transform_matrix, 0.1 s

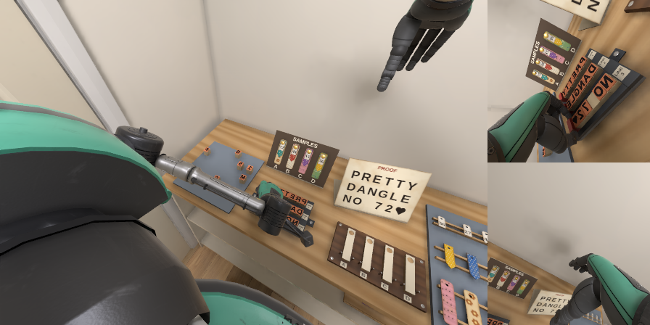R 552 52 1225, 0 0 -100, 100 0 0, 96, tips 15 -12 123, 21 106 124, 4 106 125, -13 107 122, -28 104 102. L 354 199 843, -6 45 -89, -99 -11 1, 14, tips 14 -26 124, 16 -65 125, 6 -45 63, -10 -43 56, -22 -41 51. Base. Head 37 46. Camera 83 49 1389, 52 42 -74, 60 -80 -3
right matrix: -0.002 1.000 -0.001 0.552 1.000 0.002 0.001 0.052 0.001 -0.001 -1.000 1.225; gripper: 0.096; thumb: 0.015 -0.012 0.123; index: 0.021 0.106 0.124; middle: 0.004 0.106 0.125; ring: -0.013 0.107 0.122; little: -0.028 0.104 0.102
left matrix: 0.089 -0.994 -0.059 0.354 -0.889 -0.106 0.446 0.199 -0.450 0.013 -0.893 0.843; gripper: 0.014; thumb: 0.014 -0.026 0.124; index: 0.016 -0.065 0.125; middle: 0.006 -0.045 0.063; ring: -0.010 -0.043 0.056; little: -0.022 -0.041 0.051
base: 0.000 0.000 0.000
head: 0.649 0.801

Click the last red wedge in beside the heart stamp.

left matrix: 0.089 -0.994 -0.060 0.354 -0.889 -0.107 0.446 0.199 -0.450 0.014 -0.893 0.849; gripper: 0.018; thumb: 0.014 -0.024 0.124; index: 0.015 -0.068 0.125; ring: -0.010 -0.044 0.055; little: -0.021 -0.041 0.051
